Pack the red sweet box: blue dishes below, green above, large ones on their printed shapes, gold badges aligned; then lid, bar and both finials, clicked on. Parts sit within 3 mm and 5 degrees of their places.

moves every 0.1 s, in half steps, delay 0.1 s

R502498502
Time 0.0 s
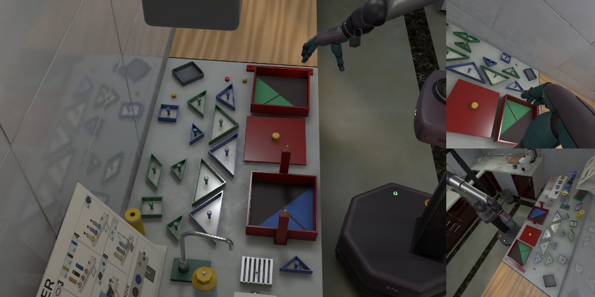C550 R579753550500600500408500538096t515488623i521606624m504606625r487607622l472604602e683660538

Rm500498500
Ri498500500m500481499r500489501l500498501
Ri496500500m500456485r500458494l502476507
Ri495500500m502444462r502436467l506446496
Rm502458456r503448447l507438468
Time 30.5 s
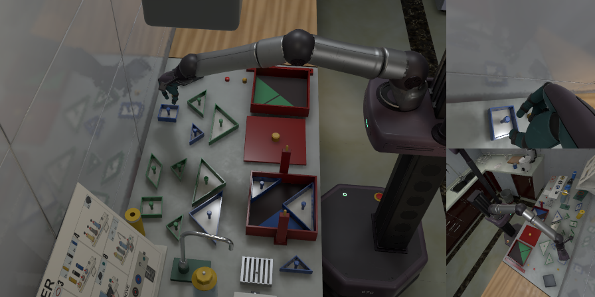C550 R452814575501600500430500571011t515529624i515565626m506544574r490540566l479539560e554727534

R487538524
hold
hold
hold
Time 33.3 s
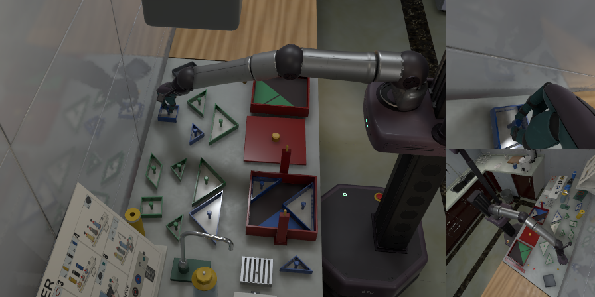C550 R451828576500600500430500572003t515533624i516559626m507544564r491541557l479541552e552741538

Rm500501498r499501499l500501499
hold
hold
R504484499r500502499
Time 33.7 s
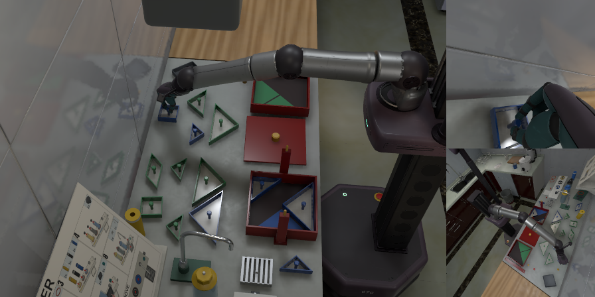C550 R451828576500600500430500572003t515533624i516559626m507545563r490542556l478541551e552741538

R504464499
R506432497
R511406494500498502500
R525384480500494502500
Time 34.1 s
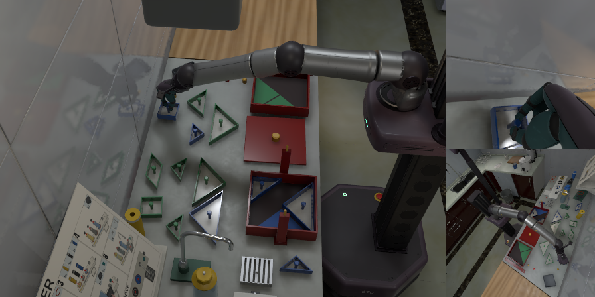C550 R452820576500600500430500572004t515533624i516558626m507545563r490543556l478541551e553734537

R543378465500490500500
R565386444500486500500
R581402430500482498500
R595420415500480498500
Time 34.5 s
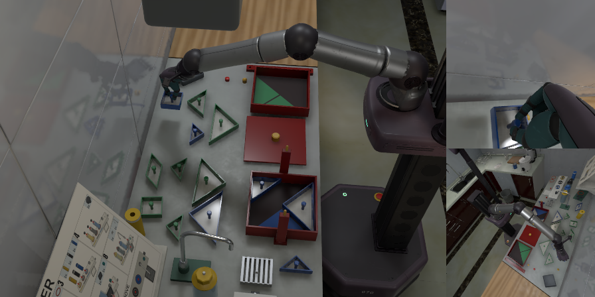C550 R461801567499600500425499566004t516533624i516558626m507545563r490543556l478541551e559712530

R602434408500478498500
R605444406498476500500
R607452403498476500500
R609456403500476500500
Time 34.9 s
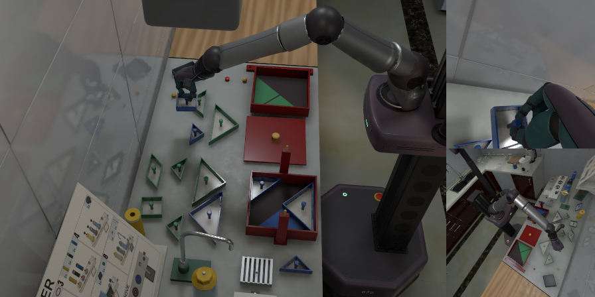C550 R475793554499600500418499557004t516533624i516558626m507545563r490543556l478541551e571694521

R611462401500476498500
R611464403500474498500t500509498
R611468401500474498500
R611468401500474498500
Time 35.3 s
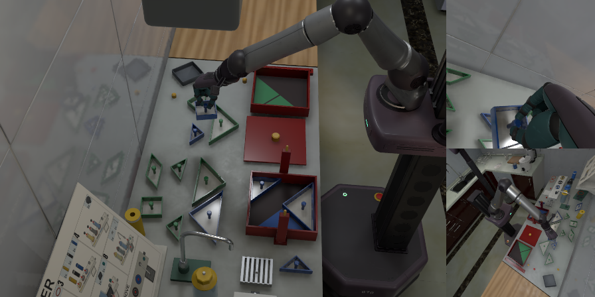C550 R493787537499600500410499544003t515533624i516558626m507545563r490543556l478541551e586681514

R611470401500476498500
R611472401498476500500
R611474403498474500500
R613476401500474500500
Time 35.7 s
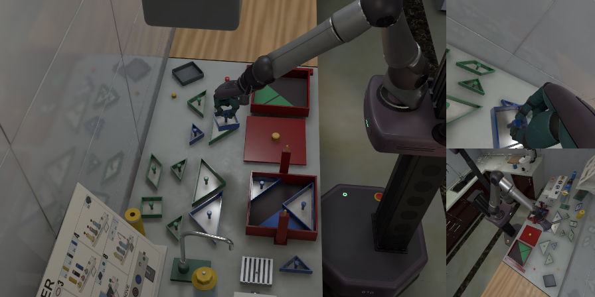C550 R508784523499600500406499534003t515533624i516559626m507545563r490543556l478541551e601673509

R613476401500474498500
R613478401500474498500
R611478401500474498500
R611480401500474498500
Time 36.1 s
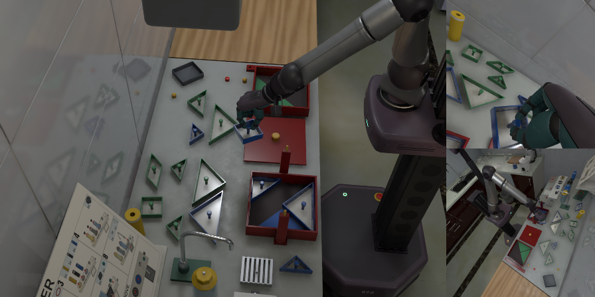C550 R527780505499600500402499518003t515533624i516559626m507545563r490543556l478541551e617668506

R613484401500476500500
R613494401500476500500
R607510405500476500500
R586548423500480498500
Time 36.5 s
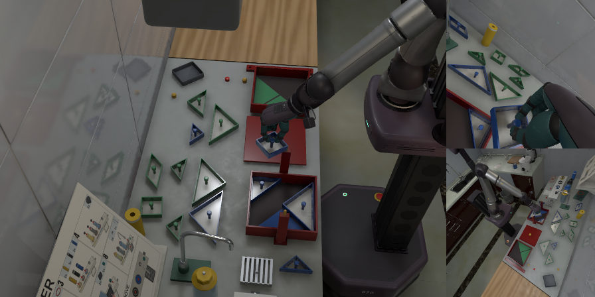C550 R544779489499600500400499505003t515533624i516559626m507545563r490543556l478541551e632665505

R559588447500486498500
R534622471
R516638487
R508634499498498500500
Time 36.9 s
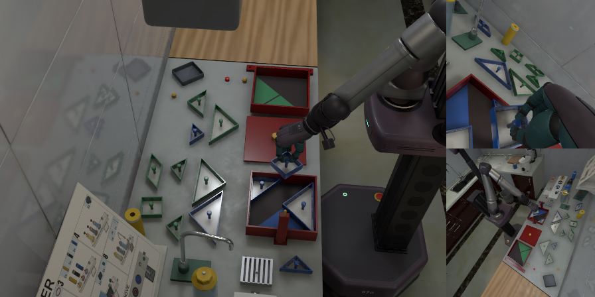C550 R549794484500600501400500501003t515533624i516559626m507545563r490543556l478541551e631673488

R503618504e460602379
R503592504e472588407
R503566504
R502540502
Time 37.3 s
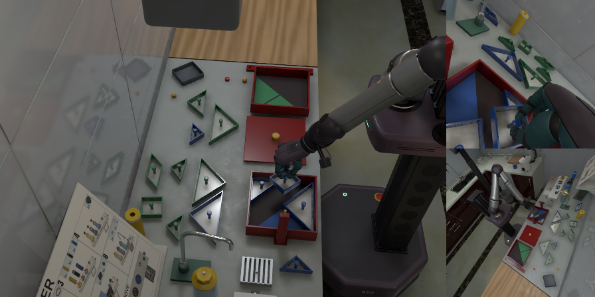C550 R549812484500600500400500500003t515533624i516559626m507545563r490543556l478541551e626688472

hold
hold
hold
hold
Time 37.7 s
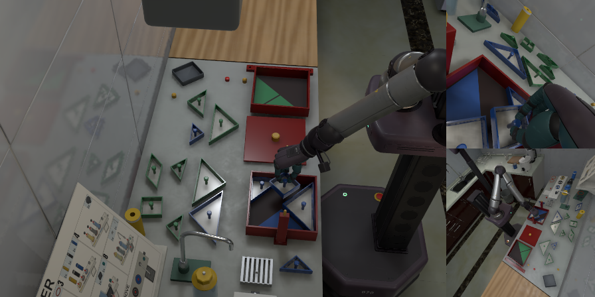C550 R549814484500600500400500500003t515533624i516559626m507545563r490543556l478541551e625690470

hold
hold
hold
R501498504
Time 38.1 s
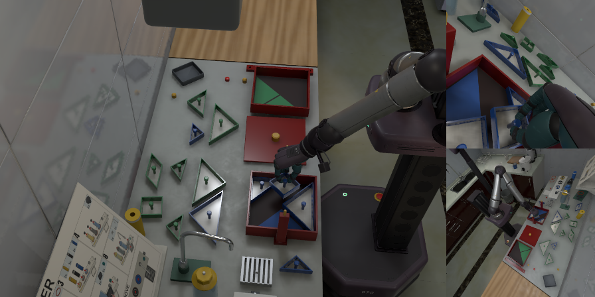C550 R549814484500600500400500500003t515533624i516559626m507545563r490543556l478541551e625690470

hold
hold
R500498502
hold
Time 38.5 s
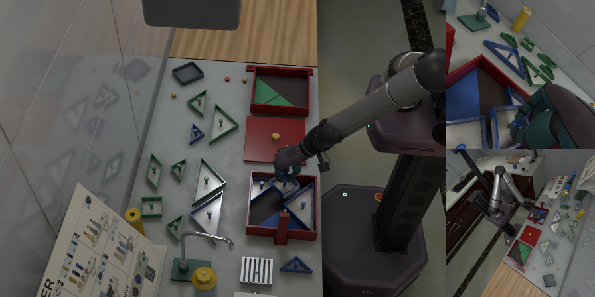C550 R549814484500600500400500500003t515533624i516559626m507545563r490543556l478541551e625690470

hold
R500502502500498500500
R498508502500496500500
R498514502500494500500
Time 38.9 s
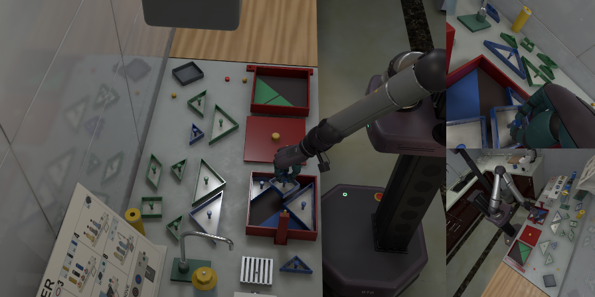C550 R549814484500600500400500499003t515533624i516559626m507545563r490543556l478541551e624691470

R498518502
R501520504
R503520506
R503520506
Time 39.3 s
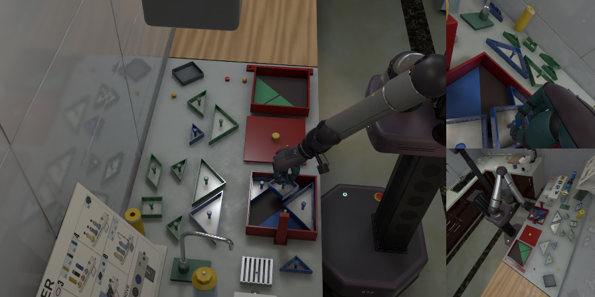C550 R549817484500600500400500498003t515533624i516559626m507545563r490543556l478541551e623694468

R503520504
R501520504
R501520504
R500520502
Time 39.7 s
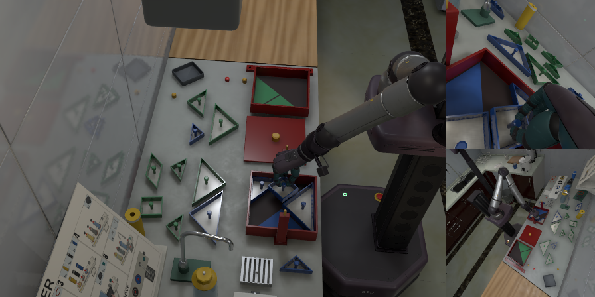C550 R549821485500600500400500498003t515533624i516559626m507545563r490543556l478541551e621697465

R502520502
R502520502
R502520502
R500518502
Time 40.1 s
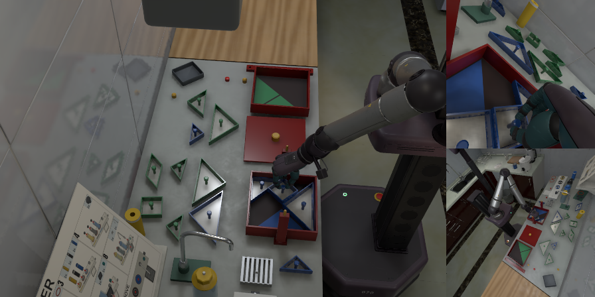C550 R549824485500600500400500498003t515533624i516559626m507545563r490543556l478541551e621701463

R500516502
hold
R502506502
hold
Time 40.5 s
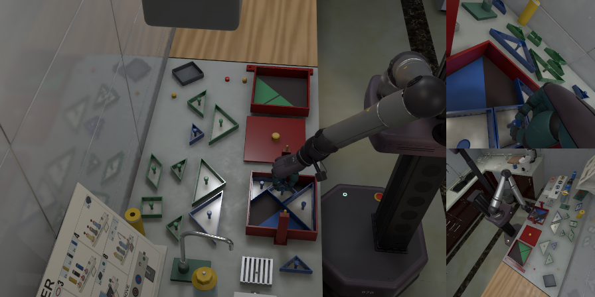C550 R549826485500600500400500498003t515533624i516559626m507545563r490543556l478541551e620703462

hold
hold
Rt500504499i501495499
R502498502t500499500i500499500
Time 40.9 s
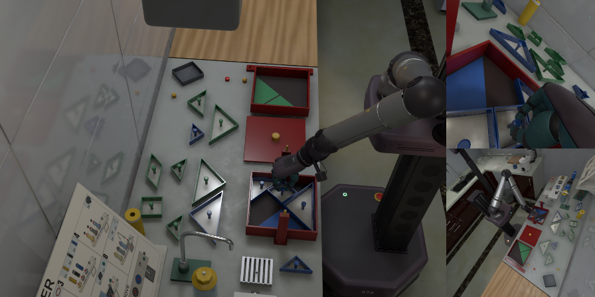C550 R549826485500600500400500498003t515534624i516559626m507545563r490543556l478541551e620703462

Rt500498500i500502500
R502496502t500496500i499504499
R502482500t500496500
R504464497t501500500i500499500
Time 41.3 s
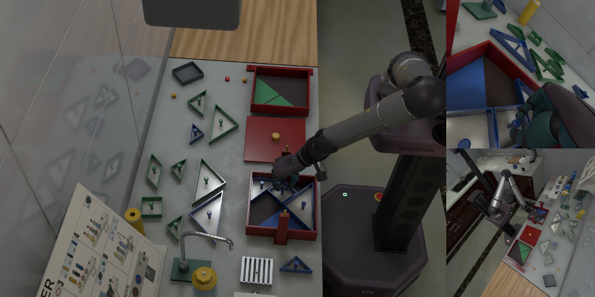C550 R549825485500600500400500498010t515529624i515563625m507545563r490543556l478541551e620703462

R508438489500496500500t500499500i500503500m500501503r500499502l500499503
R515418478500492500500m500499506r500498506
R524400456500488500500m500497506r500498504l501497504
R533392437500482500500m500499506r500497504l501499504
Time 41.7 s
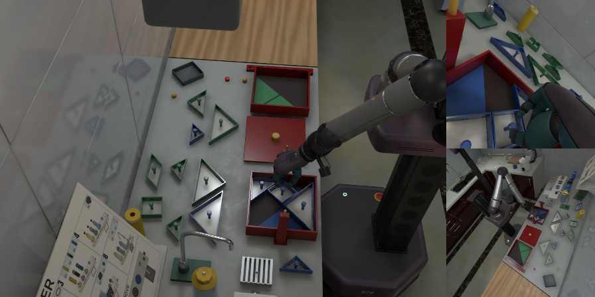C550 R550815482500600500400500494010t515529624i515565625m507544568r490541560l478540554e625691469

R540396415500476500500m499501504r500498504l500500503
R542406399500470500500i500499500m499501504l500500503
R538420385500466500500
R532434374500464500500m500500502r500501501
